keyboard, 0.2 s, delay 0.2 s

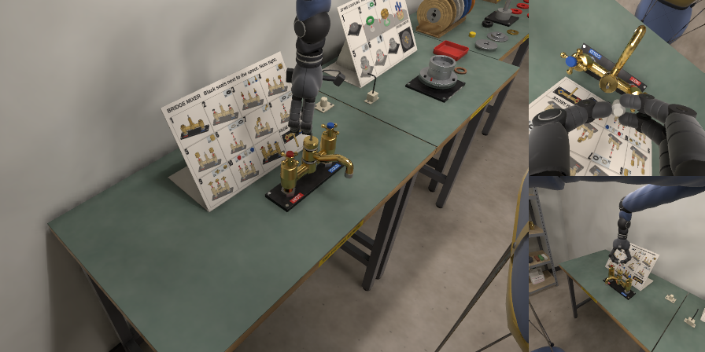R 97 638 862, -1 100 -1, -24 -1 -97, 9, tips 0 -18 158, 15 13 159, -15 14 160. Camera 844, 0 69 73, 100 0 0

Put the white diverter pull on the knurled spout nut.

> d3 f7 w2 x9
